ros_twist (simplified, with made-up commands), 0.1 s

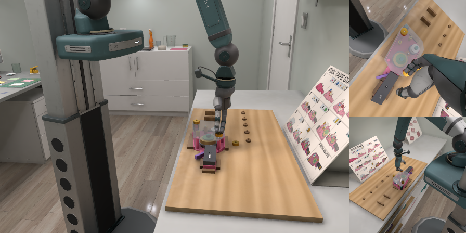R 512 8 114, 8 -60 -80, -12 79 -60, 50, tips 15 13 124, 23 77 125, 6 78 125. Base. Camera 771 -843 493, -41 84 -36, 90 43 -3

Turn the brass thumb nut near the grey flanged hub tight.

twist: {linear: {x: -0.049, y: 0.020, z: 0.000}, angular: {x: 0.01, y: 0.07, z: -2.27}}
gripper: {position: 0.055}
thumb: {thumb_x: 0.000, thumb_y: 0.000, thumb_z: 0.000}
index: {index_x: -0.001, index_y: 0.012, index_z: -0.001}
middle: {middle_x: 0.000, middle_y: 0.000, middle_z: 0.000}
cmd_vel: {linear: {x: 0.000, y: 0.000}, angular: {z: 0.00}}
